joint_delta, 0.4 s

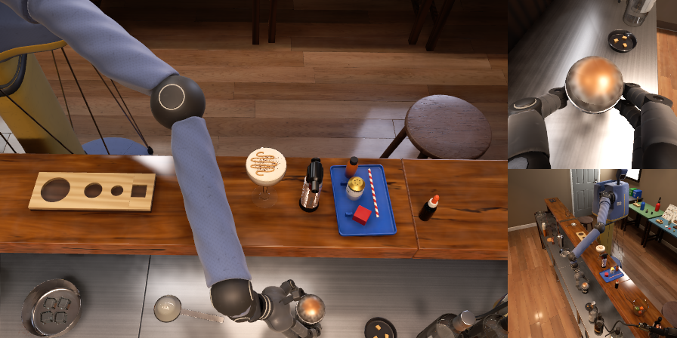R joints 76 42 125 45 67 -33 -94, 697 -1017 58, 67 2 -74, 2 -100 0, 62, tips 0 -43 176, 15 42 179, -15 41 178. Torso joints 895. Base. Camera 489 -1340 1308, 10 53 -84, 98 -19 0

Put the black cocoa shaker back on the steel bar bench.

R500501500499500500500515t500490500i500510500m500510500 B500500500
